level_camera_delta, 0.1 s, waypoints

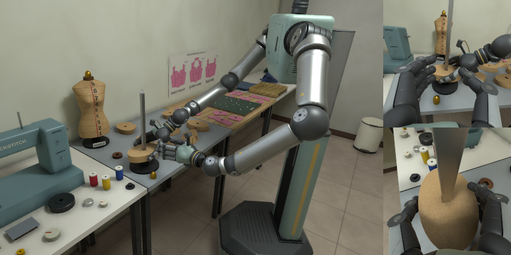R -191 593 1031, -68 60 -42, -57 -8 82, 108, tips 0 -64 145, 23 48 147, 0 62 146, -23 59 147. L -76 493 925, -75 0 67, 67 1 75, 45, tips 0 32 145, 23 -30 146, 0 -31 146, -23 -30 146. Base. Camera 674, 2 41 91, 100 -5 0

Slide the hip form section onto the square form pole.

R500500501500500500515t500493500i500518499m500509500r500509500 L499499500500500500501t500500500i500501500m500501500r500501500 B500500500
